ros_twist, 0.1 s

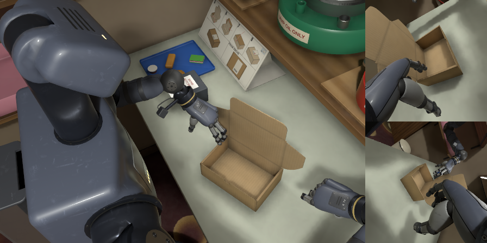R 523 -129 177, 24 36 -90, -66 74 12, 47, tips 15 5 124, 15 89 125, 6 44 74, -10 41 66, -22 39 60. L 356 247 111, 2 0 -100, -65 76 -1, 96, tips 15 8 124, 23 -101 126, 7 -104 126, -10 -40 65, -21 -39 59. Base. Camera 124 -419 1064, 15 61 -78, 93 -35 -10

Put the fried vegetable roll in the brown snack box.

right_twist: {linear: {x: 0.000, y: 0.000, z: 0.000}, angular: {x: 0.00, y: 0.00, z: 0.00}}
right_gripper: {position: 0.046}
right_thumb: {thumb_x: 0.000, thumb_y: 0.000, thumb_z: 0.000}
right_index: {index_x: 0.000, index_y: 0.000, index_z: 0.000}
right_middle: {middle_x: 0.000, middle_y: 0.000, middle_z: 0.000}
right_ring: {ring_x: 0.000, ring_y: 0.000, ring_z: 0.000}
right_little: {little_x: 0.000, little_y: 0.000, little_z: 0.000}
left_twist: {linear: {x: 0.017, y: 0.173, z: -0.001}, angular: {x: 0.19, y: 0.00, z: 0.71}}
left_gripper: {position: 0.096}
left_thumb: {thumb_x: 0.000, thumb_y: 0.000, thumb_z: 0.000}
left_index: {index_x: 0.000, index_y: 0.000, index_z: 0.000}
left_middle: {middle_x: 0.000, middle_y: 0.000, middle_z: 0.000}
left_ring: {ring_x: 0.000, ring_y: 0.000, ring_z: 0.000}
left_little: {little_x: 0.000, little_y: 0.000, little_z: 0.000}
cmd_vel: {linear: {x: 0.000, y: 0.000}, angular: {z: 0.00}}
